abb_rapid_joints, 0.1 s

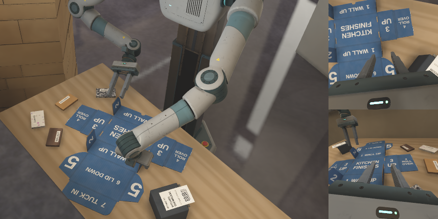R joints 16 48 -92 128 -56 -71 113, 407 -152 95, 90 23 -37, 13 -95 -29, 55. L joints 73 11 -102 42 105 -87 -144, 657 138 89, -40 -5 -91, -13 99 0, 55. Torso joints 867. Base. Camera 1376 526 1262, -63 -28 -72, -50 86 10
T_ROB_R: MoveAbsJ [16.0,48.1,-91.8,127.6,-55.9,-71.4,112.6], vmax, fine, tool0;
T_ROB_R: g_MoveTo 55.4;
T_ROB_L: MoveAbsJ [73.5,11.2,-102.1,41.9,105.3,-86.7,-143.6], vmax, fine, tool0;
T_ROB_L: g_MoveTo 54.9;
Set_torso [867.4];
Set_base [0.0,0.0,0.0];

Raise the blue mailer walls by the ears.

T_ROB_R: MoveAbsJ [15.8,47.8,-91.8,125.9,-56.5,-70.6,113.9], vmax, fine, tool0;
T_ROB_L: MoveAbsJ [72.6,11.1,-102.2,41.9,104.9,-85.8,-143.5], vmax, fine, tool0;
Set_base [0.0,-0.1,0.0];
